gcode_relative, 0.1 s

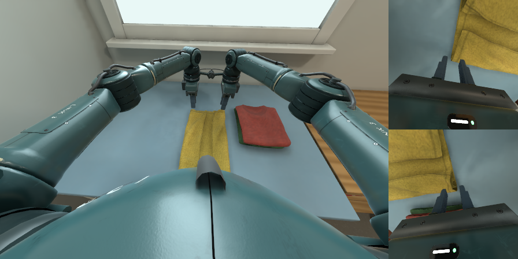R 598 -90 53, -10 6 -99, 100 2 -10, 30. L 596 54 55, -9 -5 -99, -100 1 9, 28. Base. Head 5 52. Camera 104 7 476, 61 5 -79, 9 -100 0

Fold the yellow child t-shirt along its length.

T1 G91 G1 X-0.6 Y0.1 Z-3.4 A-0.1 B0.6 C0.1 S29.7
T2 G91 G1 X-0.5 Y-0.6 Z-4.0 A0.2 B0.7 C0.0 S28.1
